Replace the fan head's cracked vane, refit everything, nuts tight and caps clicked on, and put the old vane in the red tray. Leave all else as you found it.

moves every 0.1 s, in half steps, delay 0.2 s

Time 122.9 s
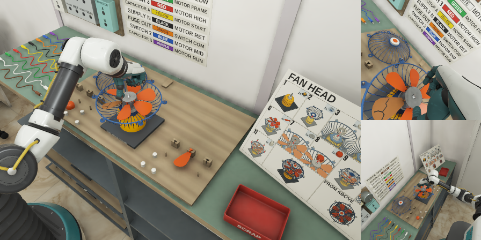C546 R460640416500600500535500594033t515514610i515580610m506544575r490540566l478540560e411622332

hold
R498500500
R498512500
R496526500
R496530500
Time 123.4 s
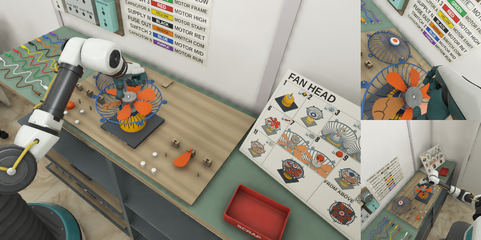C546 R460641416500600500535500594033t515514610i515580610m506544575r490540566l478540560e410622332

R496528500
R498516500
R498504500
hold
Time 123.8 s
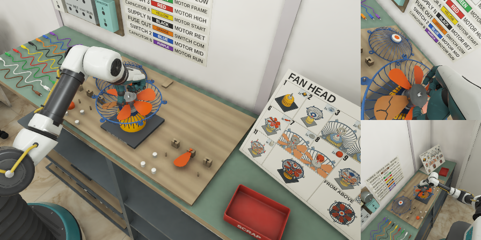C546 R460647415500600500535500594033t515514610i515580610m506544575r490540566l478540560e408624332

Rt501504497i501495497
hold
Rt501504497
Rt501504499i500502501
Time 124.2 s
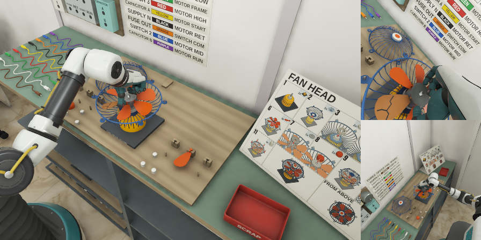C546 R460648415500600500535500594029t516516607i516577608m506544575r490540566l478540560e408624332

Rt501505500
Rt500501500i500499500
Rt500502499i501494498m500500498r500500498l501500499
Rt500503499i501492498m500500497r500500497l501500497
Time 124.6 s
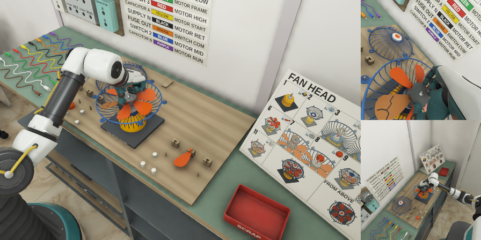C546 R460648415500600500535500594026t517520607i516578608m506544575r490540566l478540560e408624332

Ri501494498m500500497
Rt500505499m500500497r500500497
Ri500495499m500500497r500500497l501500498
Rm500500497l500500498
Rm500500497r500500497l500500498
